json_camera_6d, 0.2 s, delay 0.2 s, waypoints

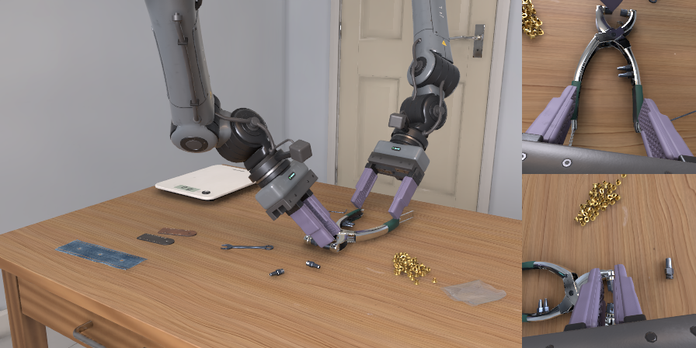R 105 95 894, 66 75 4, -50 48 -72, 15. L 211 56 1020, -49 83 -26, -69 -19 70, 72. Base. Camera 366, -1 -96 -27
{"right": {"position": [0.105, 0.095, 0.894], "rotation": [0.559, -0.456, -0.692, -0.501, 0.479, -0.720], "gripper": 0.015}, "left": {"position": [0.211, 0.056, 1.020], "rotation": [-0.533, -0.519, -0.669, -0.693, -0.187, 0.697], "gripper": 0.072}, "base": [0.000, 0.000, 0.000]}

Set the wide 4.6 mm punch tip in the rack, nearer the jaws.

{"right": {"position": [0.099, 0.073, 0.874], "rotation": [0.605, -0.407, -0.684, -0.537, 0.425, -0.728], "gripper": 0.045}, "left": {"position": [0.211, 0.065, 1.028], "rotation": [-0.543, -0.489, -0.683, -0.700, -0.186, 0.689], "gripper": 0.072}, "base": [0.000, 0.001, 0.000]}
